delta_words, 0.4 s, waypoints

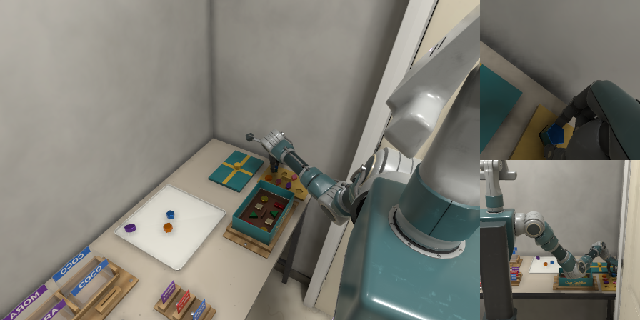R 177 797 954, 0 100 0, 48 0 88, 13, tips 15 27 125, 15 64 126, 6 45 65, -10 42 59, -22 41 53. Base. Camera 1628, 2 63 78, 100 -4 0

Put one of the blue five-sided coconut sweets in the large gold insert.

R left 1 down 3 tipaway 0 close 13t501507498i501492498m500500500r500499501l501499500 B500500500
